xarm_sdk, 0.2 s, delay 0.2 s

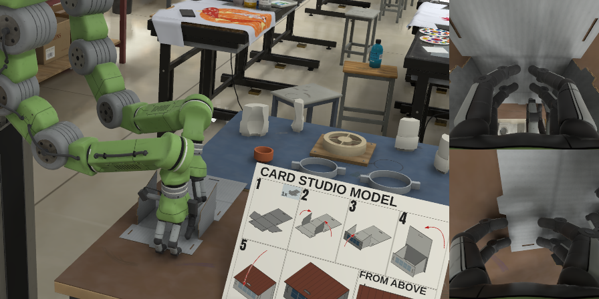R 467 -249 3, 3 15 -99, 14 98 15, 43, tips 18 -31 131, 18 28 130, -18 28 131, -18 -30 131. L 445 -121 22, -3 -33 -94, 99 -14 2, 11, tips 18 14 145, 18 -14 145, -18 -18 147, -18 18 147. Base. Camera 817 -1746 897, -15 91 -39, 98 19 7
right.set_servo_cartesian([467.4, -248.7, 2.8, 171.5, 0.4, 172.0])
right.set_gripper_position(291)
right.move_thumb(18.4, -31.1, 131.2)
right.move_index(18.4, 28.1, 130.4)
right.move_middle(-18.4, 27.7, 130.8)
right.move_ring(-18.4, -30.4, 131.3)
left.set_servo_cartesian([445.5, -121.4, 21.6, 179.1, 19.3, 81.8])
left.set_gripper_position(75)
left.move_thumb(18.3, 13.6, 144.9)
left.move_index(18.4, -13.5, 144.5)
left.move_middle(-18.4, -17.7, 146.7)
left.move_ring(-18.4, 17.7, 146.7)
base.move(0.0, 0.0, 0.0)

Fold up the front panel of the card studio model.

right.set_servo_cartesian([466.6, -244.0, 6.6, 171.0, 0.0, 172.0])
right.set_gripper_position(194)
right.move_thumb(18.4, -25.8, 130.6)
right.move_index(18.4, 28.4, 130.1)
right.move_middle(-18.4, 27.6, 130.1)
right.move_ring(-18.4, -27.4, 130.3)
left.set_servo_cartesian([443.9, -120.2, 11.3, 180.0, 19.6, 82.1])
left.set_gripper_position(274)
left.move_thumb(19.5, 29.6, 150.2)
left.move_index(18.4, -28.0, 149.8)
left.move_middle(-18.4, -18.4, 146.5)
left.move_ring(-18.4, 18.4, 146.5)
base.move(0.1, 0.0, 0.0)
